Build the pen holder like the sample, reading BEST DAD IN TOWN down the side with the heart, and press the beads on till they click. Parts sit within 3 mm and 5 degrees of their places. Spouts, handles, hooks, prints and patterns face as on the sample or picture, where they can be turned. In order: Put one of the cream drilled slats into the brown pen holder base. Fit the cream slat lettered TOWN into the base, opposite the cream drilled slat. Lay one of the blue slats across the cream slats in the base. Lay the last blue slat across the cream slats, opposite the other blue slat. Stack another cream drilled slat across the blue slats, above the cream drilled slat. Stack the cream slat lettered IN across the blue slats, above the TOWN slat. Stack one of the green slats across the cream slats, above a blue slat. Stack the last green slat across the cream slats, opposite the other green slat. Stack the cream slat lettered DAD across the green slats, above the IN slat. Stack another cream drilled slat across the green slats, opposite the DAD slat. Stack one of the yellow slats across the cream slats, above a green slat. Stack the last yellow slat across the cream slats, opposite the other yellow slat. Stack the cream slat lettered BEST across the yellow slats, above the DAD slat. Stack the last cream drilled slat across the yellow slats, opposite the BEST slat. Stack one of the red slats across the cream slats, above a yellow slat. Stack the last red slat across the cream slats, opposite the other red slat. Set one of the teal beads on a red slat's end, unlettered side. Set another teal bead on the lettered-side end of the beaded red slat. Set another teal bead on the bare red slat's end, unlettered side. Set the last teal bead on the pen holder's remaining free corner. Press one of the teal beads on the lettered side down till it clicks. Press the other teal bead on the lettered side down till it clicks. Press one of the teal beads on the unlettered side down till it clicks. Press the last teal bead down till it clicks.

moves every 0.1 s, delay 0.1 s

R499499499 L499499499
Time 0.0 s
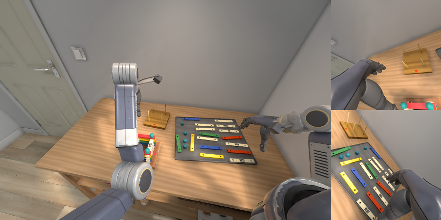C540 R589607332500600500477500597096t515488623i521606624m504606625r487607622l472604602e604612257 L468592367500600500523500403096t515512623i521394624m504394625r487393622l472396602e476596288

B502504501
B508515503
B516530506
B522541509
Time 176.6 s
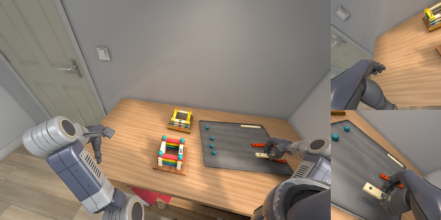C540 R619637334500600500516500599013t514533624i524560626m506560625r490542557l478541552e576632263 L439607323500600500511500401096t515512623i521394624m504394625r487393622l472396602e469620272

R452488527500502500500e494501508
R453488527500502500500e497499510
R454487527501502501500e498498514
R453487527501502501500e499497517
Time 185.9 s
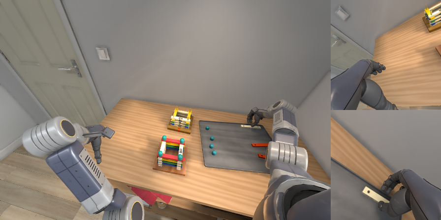C540 R639647391500600500513500599024t514527624i524566626m506566625r490541566l479540559e595594301 L439607323500600500511500401096t515512623i521394624m504394625r487393622l472396602e469620272

R503510496
R500506497500500500500
R499502497
R499500494
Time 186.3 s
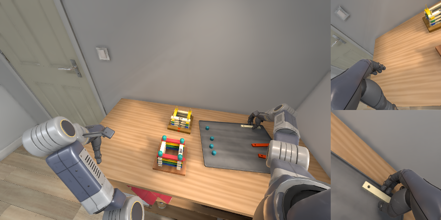C540 R641651390500600500512500599024t514527624i524566626m506566625r490541566l479540559e594594301 L439607323500600500511500401096t515512623i521394624m504394625r487393622l472396602e469620272

R499500492
R498499494
hold
Rm500501500
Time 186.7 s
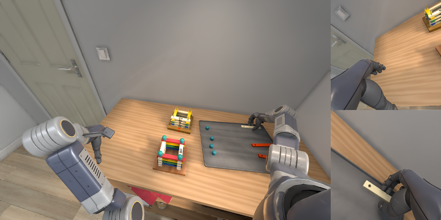C540 R641651388500600500512500599024t514527624i524566626m506566625r490541566l479540559e595597299 L439607323500600500511500401096t515512623i521394624m504394625r487393622l472396602e469620272

R499499499
hold
R496498500
R493497502
R492498503
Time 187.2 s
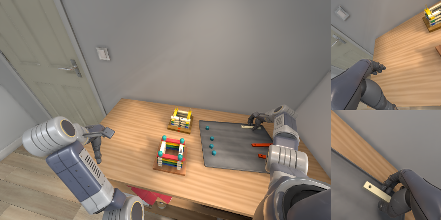C540 R639651389500600500512500599025t514527624i524567626m506567625r490541566l479540559e594598299 L439607323500600500511500401096t515512623i521394624m504394625r487393622l472396602e469620272

R493501502
R496504501
R498505499
R499503498
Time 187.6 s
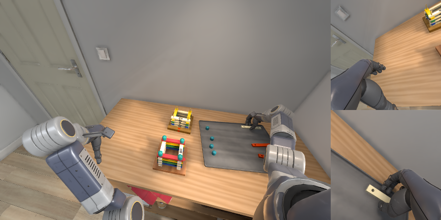C540 R638652390500600500512500599024t514527624i524566626m506566625r490541566l479540559e593598300 L439607323500600500511500401096t515512623i521394624m504394625r487393622l472396602e469620272

Rm500501501
hold
Rt501505500i500495500m500498501
Rt501506500i500494500m500496501
Ri500494500m500496501
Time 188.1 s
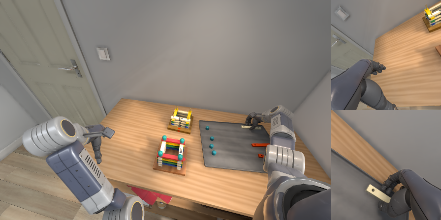C540 R638653390500600501512499599019t515530625i524564626m506563625r490541566l479540559e593598300 L439607323500600500511500401096t515512623i521394624m504394625r487393622l472396602e469620272

Rt500500499i500495500m500495500
Rt501507498i499496499m500498499r500500499
Rt501516495i499493497m500495497r500500497l500500498
Rt502522493i498491496m500493496
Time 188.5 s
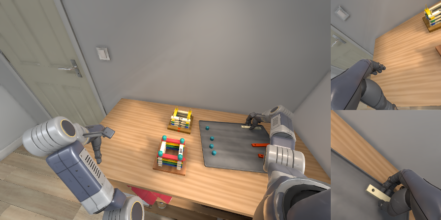C540 R638653390500600500512500599015t515531624i524560626m506561625r490541566l479540559e593598300 L439607323500600500511500401096t515512623i521394624m504394625r487393622l472396602e469620272

Rr500500497l501500497
Ri498490496m499491496r500500497
Rl501501498
Rr500500497l500500498
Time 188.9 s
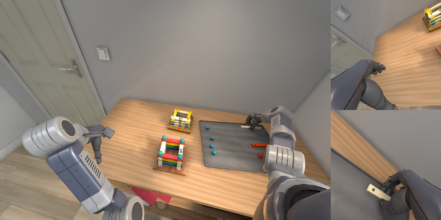C540 R638653390500600500512500599013t515533624i524561625m506561625r490540562l479540556e593598300 L439607323500600500511500401096t515512623i521394624m504394625r487393622l472396602e469620272

R499498499
R499491499r500501497l500500498
R497481499
R489469501500501500500r500501497l500501498
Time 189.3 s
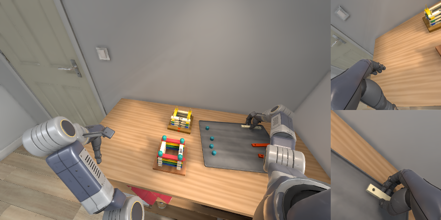C540 R637650390500600500512500599013t515533624i524560625m506561625r490541558l479540553e593598299 L439607323500600500511500401096t515512623i521394624m504394625r487393622l472396602e469620271

R477464503
R464469506500502500500
R453479508500502500500r500501499l500501499e490514498
R448485510500502500500
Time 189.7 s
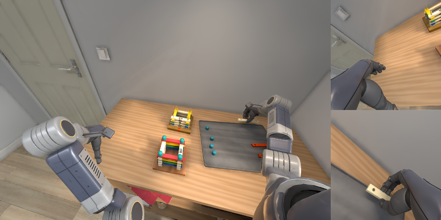C540 R623637393500600500515500599013t515533624i524560625m506561625r490542556l478541552e591604298 L439607323500600500511500401096t515512623i521394624m504394625r487393622l472396602e469620272

R448486510500503500500
R449487510500503500500
R449486509500502501500
R449486509500502501500
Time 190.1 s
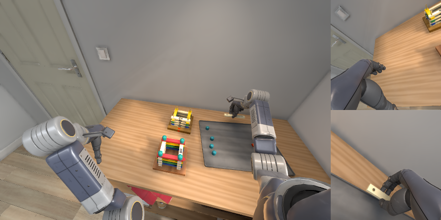C540 R601632398500600500518500598013t515533624i524560625m506561625r490542556l478542551e584608300 L439607323500600500511500401096t515512623i521394624m504394625r487393622l472396602e469620272

R449486509500502500500
R448486510500502500500
R448486510500503500500e484493515
R449486509
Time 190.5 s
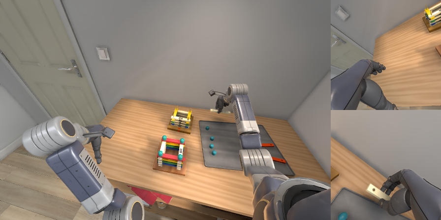C540 R579626403500600500522500598013t515533624i524560625m506561625r490542556l478542551e577607306 L439607323500600500511500401096t515512623i521394624m504394625r487393622l472396602e469620272

R449486509500502500500
R448487509500503500500
R449488510500503500500
R448491510500502500500
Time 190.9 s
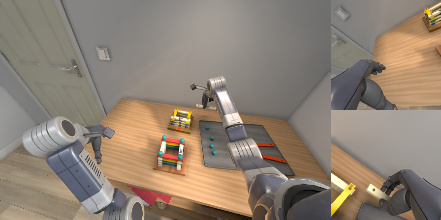C540 R557621408500600500526500597013t515533624i524560625m506561625r490542556l478542551e568602313 L439607323500600500511500401096t515512623i521394624m504394625r487393622l472396602e469620271

R448493510500502500500
R449496509500502500500
R452498508501502500500
R462499506501502500500
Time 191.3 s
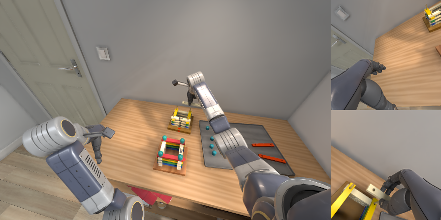C540 R535620413500600500529500596013t515533624i524560625m506561625r490542556l478542551e555597319 L439607323500600500511500401096t515512623i521394624m504394625r487393622l472396602e469620271

R476499503
R489499501
hold
hold
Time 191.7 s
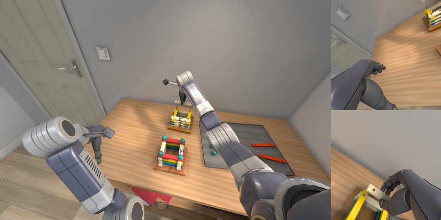C540 R528620414500600500530500595013t515533624i524560625m506561625r490542556l478542551e551594321 L439607323500600500511500401096t515512623i521394624m504394625r487393622l472396602e469620271

hold
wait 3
R500500498
hold
R500499499
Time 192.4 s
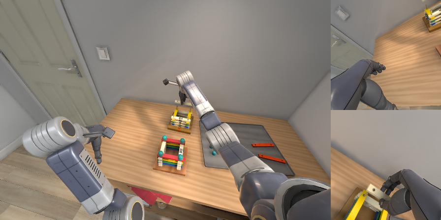C540 R528620414500600500530500595013t515533624i524560625m506561625r490542556l478542551e551595320 L439607323500600500511500401096t515512623i521394624m504394625r487393622l472396602e469620271

hold
hold
R500505499
R500510499500501500500e502502499
R500511499i499490497m500490495r499501500
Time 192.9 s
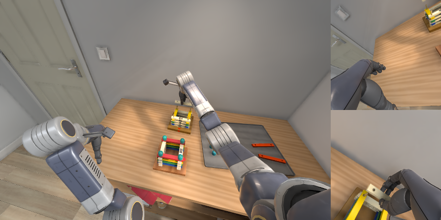C540 R529622414500600500530500595013t515533624i524560625m506561625r490542556l478542551e552595320 L439607323500600500511500401096t515512623i521394624m504394625r487393622l472396602e469620272

R500509499
R499508498
R499506498
R500505498
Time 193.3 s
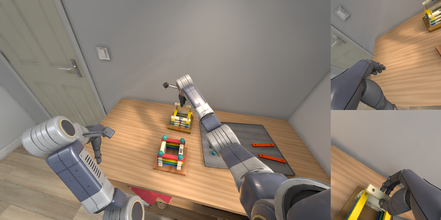C540 R528626414500600500531500595013t515533624i525560625m507561625r489543556l478542551e552597320 L439607323500600500511500401096t515512623i521394624m504394625r487393622l472396602e469620272

R500505499
hold
hold
hold
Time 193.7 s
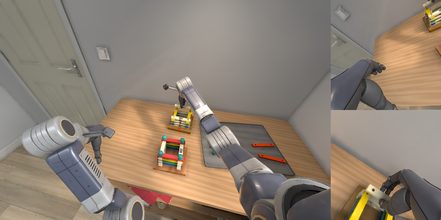C540 R528627414500600500531500595013t515533624i525560625m507560625r489543556l478542551e552597319 L439607323500600500511500401096t515512623i521394624m504394625r487393622l472396602e469620272

R500507498
R500514498
R500515499
R500511499t502515495i498493498m499493497
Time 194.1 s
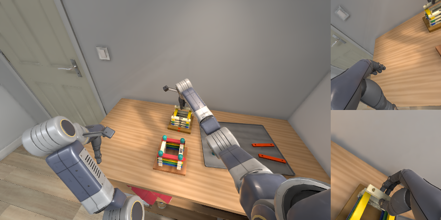C540 R529632414500600500531500595013t515533624i525560625m507560625r489543556l478542551e552599318 L439607323500600500511500401096t515512623i521394624m504394625r487393622l472396602e469620272

Rt501505499i499498499m500498499
Rt500499500i500501500m500501500
Rt500498500i501502500m500502500
Rt500497500i500503500m500503500
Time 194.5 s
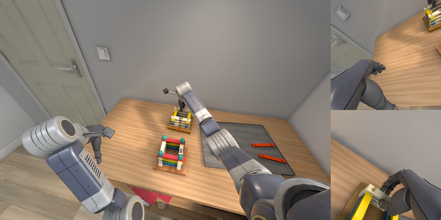C540 R529634414500600500531500595016t515531624i524562626m507562625r489543556l478542551e552600318 L439607323500600500511500401096t515512623i521394624m504394625r487393622l472396602e469620272

Rt500497500i500503500m500503500
Ri500503500r500500501l500500501
Ri500502500r500498503l501498503
Rm500501500r500499503l500499503
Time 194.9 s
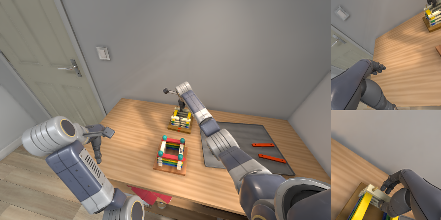C540 R529634414500600500531500595023t515528624i525565626m507565625r490543557l478542552e552600318 L439607323500600500511500401096t515512623i521394624m504394625r487393622l472396602e469620272

Ri499501500r500498506l501498505
Rl500500503
Rr500500504l500500503
Rr500500502l500500502
